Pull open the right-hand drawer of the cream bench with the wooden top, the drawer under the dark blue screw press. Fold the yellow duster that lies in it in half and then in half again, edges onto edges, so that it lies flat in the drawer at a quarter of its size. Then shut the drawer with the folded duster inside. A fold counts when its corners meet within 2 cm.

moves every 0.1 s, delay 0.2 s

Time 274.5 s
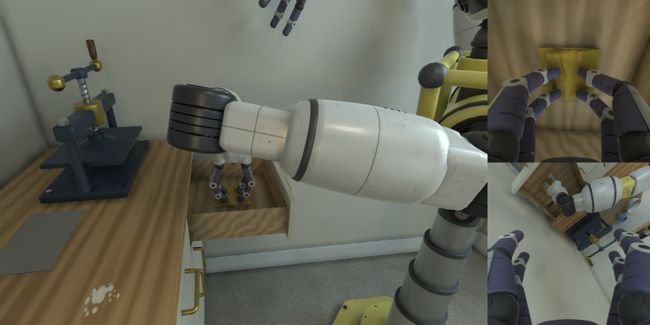C527 R522498508444582491460464416202t529383735i529616735m471616735r471384735e682447542 L486662491497600500599503512036t529531734i529470735m471469734r471530735e480544378

hold
Lr500501500
hold
Lt500497501i500502501m500502501r500498501
hold
Lt500497501
Lt500495500i500504500m500503500r500497500
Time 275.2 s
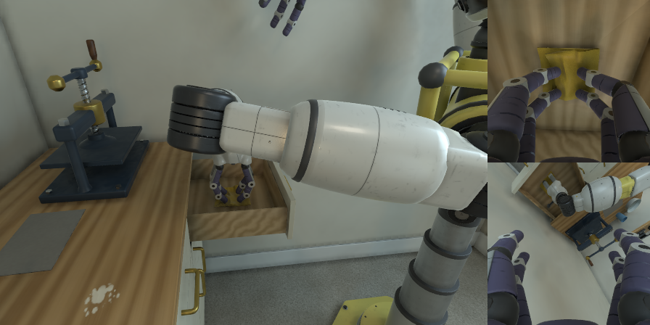C527 R522498508444582491460464416202t529383735i529616735m471616735r471384735e682447542 L486662491497600500599503512032t529528735i529471736m471471735r471529735e480544379

Lt500495499i500504499m500503500r500496500
Li500504499m500504500
Li500503499m500504499r500496499
hold
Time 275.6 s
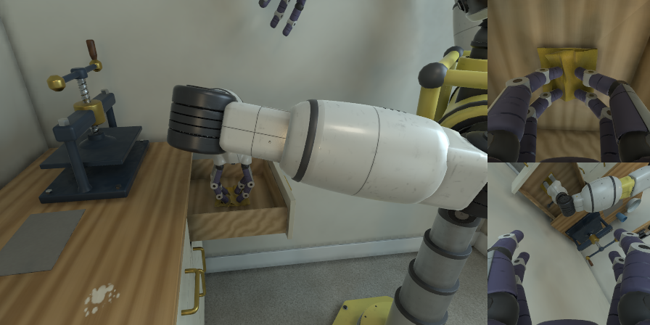C527 R522498508444582491460464416202t529383735i529616735m471616735r471384735e682447542 L486662491497600500599503512023t529524735i529475735m471474735r471525735e480544379

Lr500498500
Li500501500
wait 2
Lt500497501i500502501m500502501r500498501
hold
Lt500496500i500503500r500497500
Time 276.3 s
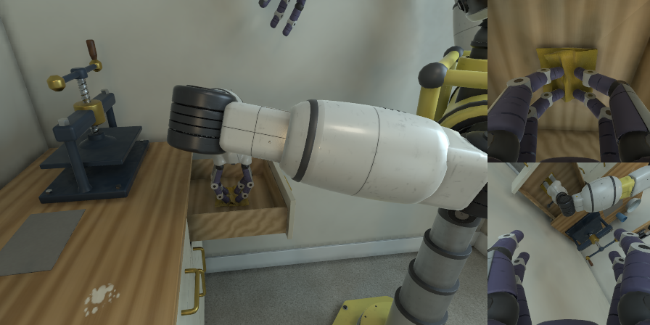C527 R522498508444582491460464416202t529383735i529616735m471616735r471384735e682447542 L486662491497600500599503512021t529523735i529477735m471476735r471523735e480544379

Lt500497499i500504499m500503499r500496499
Li500504499m500504499
hold
Lm500503500
